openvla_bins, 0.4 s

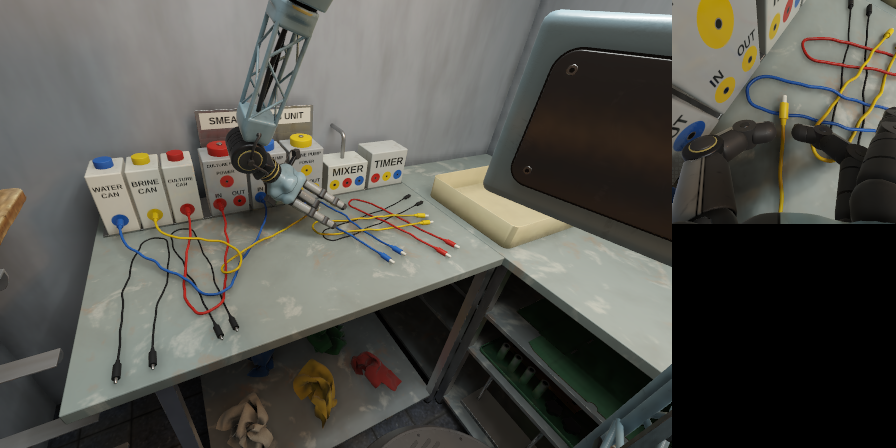R -89 -55 937, 42 41 81, 78 29 -55, 18, tips 0 -22 157, 30 125 157, 0 20 159, -30 125 156. Camera 1332, 7 -82 -56

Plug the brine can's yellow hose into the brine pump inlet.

135 138 146 124 124 132 30 128 128 128 128 128 128 128 128 128 128 128 128
